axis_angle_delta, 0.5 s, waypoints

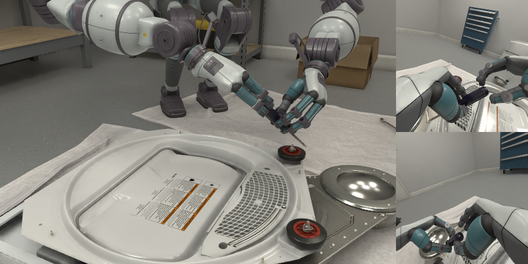R 815 -100 310, 2 71 -70, 100 -3 0, 41, tips 21 27 153, 34 88 154, 9 89 154. L 819 -32 251, -3 -72 -70, -100 4 1, 15, tips 21 -39 153, 34 -74 155, 9 -75 154. Camera 1542 -504 600, -86 30 -41, 33 94 0

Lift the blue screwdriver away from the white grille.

right position: 0.0 -0.8 0.8; rotation: 0.63 0.48 0.61 0.2; gripper: 5.1; thumb: 0.0 -1.7 0.2; index: -0.3 2.0 0.3; middle: -0.2 -1.9 -1.5
left position: 0.0 0.0 0.0; gripper: 0.0; thumb: 0.4 -1.9 -0.5; index: -0.2 1.0 -0.3; middle: -0.1 0.7 -0.3
